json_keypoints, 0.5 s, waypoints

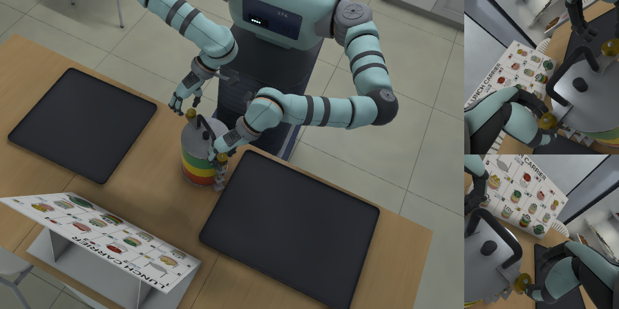R 529 -87 203, 0 0 -100, 82 -57 0, 31, tips 13 17 104, 20 61 105, 5 61 105. L 615 58 185, 0 0 -100, -78 62 0, 28, tips 13 -19 104, 20 -59 106, 6 -59 105. Base. Camera 1118 222 1125, -48 -13 -87, -40 91 8
{"right": {"points": [529.0, -86.8, 323.3, 507.9, -72.4, 203.3, 550.1, -101.8, 203.3], "thumb": [13.1, 17.4, 104.0], "index": [20.4, 61.5, 105.4], "middle": [5.2, 61.3, 105.3]}, "left": {"points": [614.9, 58.1, 305.0, 596.5, 72.9, 184.9, 634.0, 43.1, 185.1], "thumb": [12.6, -18.9, 104.3], "index": [19.9, -59.4, 105.6], "middle": [5.6, -59.5, 105.1]}, "base": [0.0, 0.0, 0.000]}

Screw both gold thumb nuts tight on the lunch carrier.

{"right": {"points": [523.3, -77.0, 321.7, 501.9, -62.3, 201.7, 544.3, -91.8, 201.7], "thumb": [13.6, 17.5, 104.1], "index": [20.3, 61.5, 105.4], "middle": [5.2, 61.4, 105.3]}, "left": {"points": [614.9, 58.6, 305.0, 596.6, 73.3, 184.9, 633.9, 43.6, 185.0], "thumb": [12.4, -18.6, 104.3], "index": [19.9, -59.1, 105.1], "middle": [5.6, -59.4, 105.1]}, "base": [0.1, 0.0, 0.000]}
